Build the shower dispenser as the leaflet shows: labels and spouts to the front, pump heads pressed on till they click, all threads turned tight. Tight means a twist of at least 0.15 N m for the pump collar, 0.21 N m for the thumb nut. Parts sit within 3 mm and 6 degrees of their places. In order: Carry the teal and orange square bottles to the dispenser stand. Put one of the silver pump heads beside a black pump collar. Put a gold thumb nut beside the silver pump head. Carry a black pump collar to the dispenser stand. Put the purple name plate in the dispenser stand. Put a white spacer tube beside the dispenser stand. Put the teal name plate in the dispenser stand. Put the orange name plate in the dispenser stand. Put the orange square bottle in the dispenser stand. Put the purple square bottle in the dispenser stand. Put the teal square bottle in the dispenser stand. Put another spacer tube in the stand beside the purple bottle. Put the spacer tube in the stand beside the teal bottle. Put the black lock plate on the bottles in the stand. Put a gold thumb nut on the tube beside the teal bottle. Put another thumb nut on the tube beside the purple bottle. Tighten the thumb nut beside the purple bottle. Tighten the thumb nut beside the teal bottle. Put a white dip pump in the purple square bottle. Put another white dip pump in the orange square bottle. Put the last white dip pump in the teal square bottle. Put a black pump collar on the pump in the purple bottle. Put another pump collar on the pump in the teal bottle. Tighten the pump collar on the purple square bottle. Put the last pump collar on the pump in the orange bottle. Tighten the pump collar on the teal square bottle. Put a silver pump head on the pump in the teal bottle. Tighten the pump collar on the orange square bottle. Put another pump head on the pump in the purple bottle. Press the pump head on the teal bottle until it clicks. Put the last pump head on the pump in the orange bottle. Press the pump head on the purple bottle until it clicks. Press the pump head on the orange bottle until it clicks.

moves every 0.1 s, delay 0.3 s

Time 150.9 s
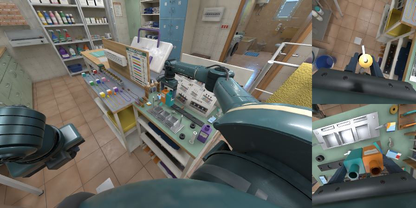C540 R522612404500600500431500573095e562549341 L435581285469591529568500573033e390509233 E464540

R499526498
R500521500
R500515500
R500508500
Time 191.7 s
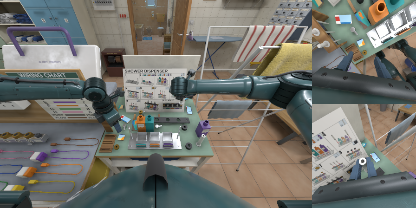C544 R539594364533566568590500456017e592541304 L453603320500600506568504427062e388529285 E500544

R479536470501507500500e462501510 L466497513497516501500
R483538476501507500500e463507507 L475498510498511501500
R488538483501507500500e471517503 L489500504499505500500
R494536489500505500500
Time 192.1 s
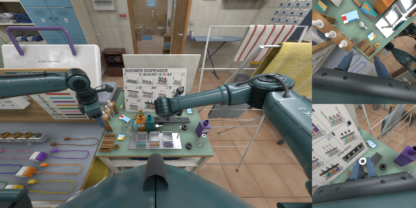C544 R528607349540565564585500447017e579545308 L436599326500600502547501412062e382529277 E500544

R498529495
R499520499
R500509500
hold
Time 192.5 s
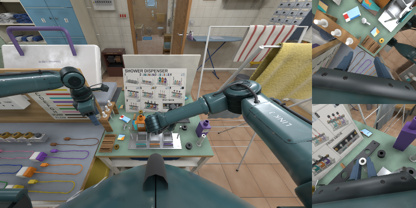C544 R524623343546564561580500440017e566552310 L432599328501600500541500409062e380529275 E500544

L500500501
hold
R500503500499500500511
hold
hold
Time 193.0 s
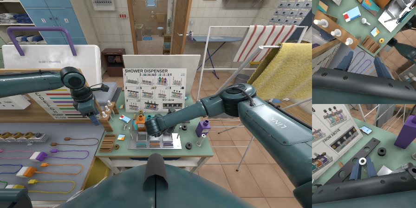C544 R524626343546564562580501440017e565554310 L432599328500600500541500409062e380529275 E500544

L500500500
R495493494 L509501502500502500500
R487481483e488484503 L526503507500506500500
R486473481499501504535e492476504 L540504511500510500500
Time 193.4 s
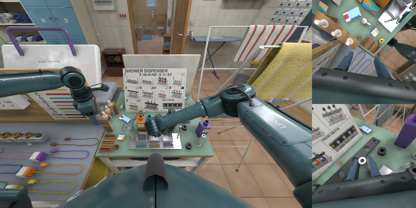C544 R524626343546564561580500440028e565555309 L432599328500600500541500409062e380529275 E500544

R494470488497505509500 L546504513500512500500
R504471496496508513500 L549504513500512500500
R510471499495509515500 L550504514500512500500
R515475498494509515500 L549504514500512500500
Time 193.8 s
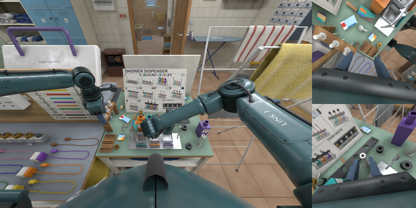C544 R520620337545565561580502440034e563549311 L442601331500600500533500406062e386529283 E500544

R521478498494510514500 L549504513501512500500e539502526
R526483498494510513500 L547504512501511500500e539500522
R528488497494510513500 L542503512500511500500
R530493497493511512500 L530503509500508499500
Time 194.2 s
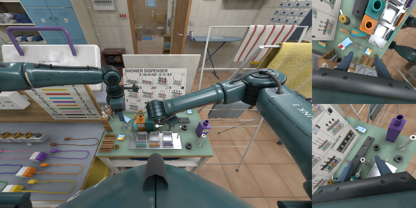C544 R523607335537579550570512429063e576542309 L463602337500600499515499401062e402530297 E500544

R531496497493511512500 L514502504
R531499497493511512500
R532501497492511511500
R532503497491512511500
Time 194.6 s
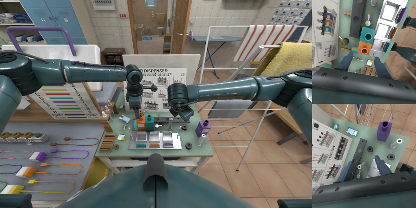C544 R535602334527589536555517418063e594540303 L480604341500600500500500400062e417531305 E500544

R532504497491512510500
R531505497491512509500
R531506497491512509500
R530506497491511509500
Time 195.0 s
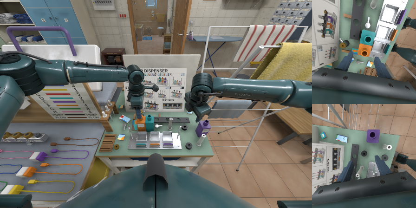C544 R548601333517596523539515409063e610541292 L482604341500600500499500400062e418531305 E500544

R527505498492511508500
R520504498494508505500
R509502499
hold
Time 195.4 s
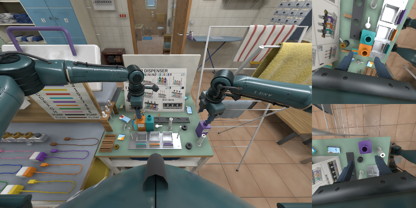C544 R561604332506600508520506402063e620543282 L481604341500600500500500400062e418531305 E500544

R500499500500500500500
hold
R500500500
R500506501 L500504499
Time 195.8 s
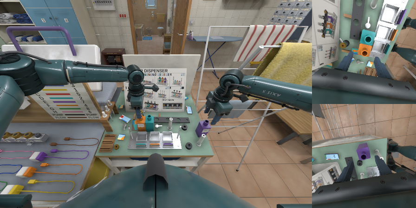C544 R568605332500600500511500401063e622544279 L481604341500600500500500400062e418531305 E500544

R500515502 L500513498
R500524502 L501523498500501501500
R500531501 L501530499
R500533501 L500532500500500500500e506513503
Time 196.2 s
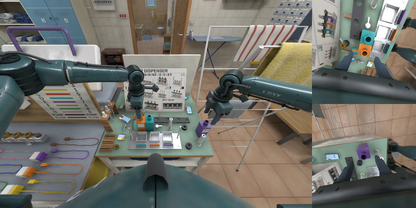C544 R568606332500600500511500401063e622544279 L481604341500600500500500400062e418531305 E500544

R500532501 L499532500e504515502
R500524500 L500524499e503513502
R500512499 L500511499
hold
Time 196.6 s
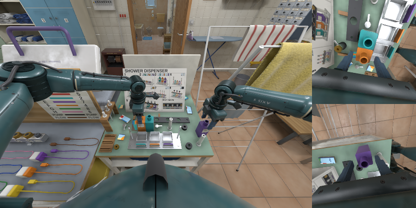C544 R568618332500600500511500401063e621549280 L482616341500600500499500400062e420537306 E500544

hold
R500499500500500500481 L500500501500500500481
hold
hold
